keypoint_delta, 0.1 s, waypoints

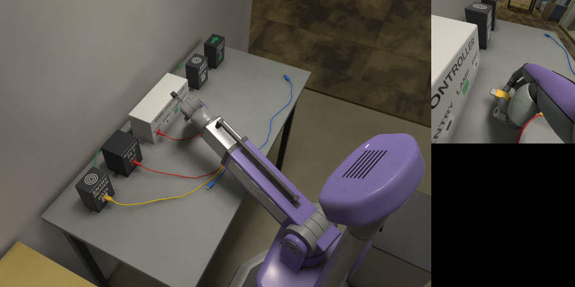R -100 1104 1090, -39 90 20, 65 12 75, 0, tips 18 35 105, 19 58 103, 7 33 70, -8 28 65, -17 31 57. Base. Camera 1156, 0 76 65, 100 0 0

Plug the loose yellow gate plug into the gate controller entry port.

R455516477494500474486500479t502517488i503484490m500499500r500500499l501500501 B500500500
